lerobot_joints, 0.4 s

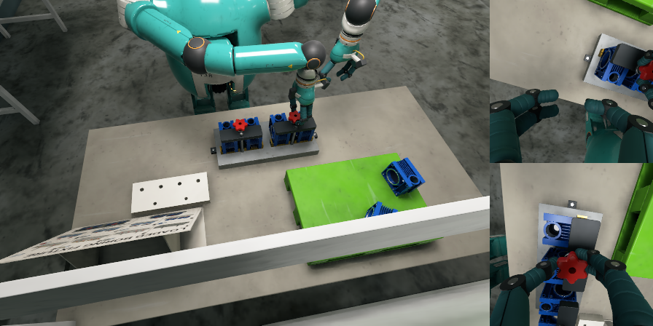R joints 110 -8 -65 50 86 -94 68, 385 242 160, 1 1 -100, 98 21 1, 28, tips 0 -26 145, 12 13 148, -12 25 146. L joints 98 113 -79 130 -71 86 -36, 305 382 221, 0 0 -100, 26 -97 0, 33, tips 0 26 129, 12 -25 131, -12 -24 130. Torso joints 472. Base. Camera 916 -20 822, -50 7 -87, 17 99 -1
{"right_j1.pos": 110.0, "right_j2.pos": -8.2, "right_j3.pos": -65.5, "right_j4.pos": 50.4, "right_j5.pos": 86.1, "right_j6.pos": -94.0, "right_j7.pos": 68.4, "right_grip.pos": 22, "right_thumb_x.pos": 0.0, "right_thumb_y.pos": -25.7, "right_thumb_z.pos": 144.7, "right_index_x.pos": 11.5, "right_index_y.pos": 13.4, "right_index_z.pos": 148.5, "right_middle_x.pos": -11.5, "right_middle_y.pos": 24.8, "right_middle_z.pos": 146.1, "left_j1.pos": 98.5, "left_j2.pos": 113.2, "left_j3.pos": -78.6, "left_j4.pos": 130.4, "left_j5.pos": -70.7, "left_j6.pos": 86.3, "left_j7.pos": -36.5, "left_grip.pos": 26, "left_thumb_x.pos": 0.0, "left_thumb_y.pos": 26.0, "left_thumb_z.pos": 129.0, "left_index_x.pos": 11.5, "left_index_y.pos": -24.7, "left_index_z.pos": 130.5, "left_middle_x.pos": -11.5, "left_middle_y.pos": -24.2, "left_middle_z.pos": 130.3, "t1.pos": 471.6, "forward.pos": 0.0, "left.pos": 0.0, "turn_left.pos": 0.0}

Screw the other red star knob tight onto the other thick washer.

{"right_j1.pos": 110.3, "right_j2.pos": -8.5, "right_j3.pos": -65.8, "right_j4.pos": 48.8, "right_j5.pos": 86.7, "right_j6.pos": -94.3, "right_j7.pos": 100.5, "right_grip.pos": 10, "right_thumb_x.pos": 0.0, "right_thumb_y.pos": 7.4, "right_thumb_z.pos": 128.7, "right_index_x.pos": 11.5, "right_index_y.pos": -19.4, "right_index_z.pos": 130.5, "right_middle_x.pos": -11.5, "right_middle_y.pos": 0.0, "right_middle_z.pos": 136.7, "left_j1.pos": 98.5, "left_j2.pos": 113.1, "left_j3.pos": -78.6, "left_j4.pos": 130.6, "left_j5.pos": -70.8, "left_j6.pos": 86.3, "left_j7.pos": -36.2, "left_grip.pos": 26, "left_thumb_x.pos": 0.0, "left_thumb_y.pos": 26.1, "left_thumb_z.pos": 128.9, "left_index_x.pos": 11.5, "left_index_y.pos": -24.8, "left_index_z.pos": 130.4, "left_middle_x.pos": -11.5, "left_middle_y.pos": -24.3, "left_middle_z.pos": 130.2, "t1.pos": 471.8, "forward.pos": 0.1, "left.pos": 0.0, "turn_left.pos": 0.0}
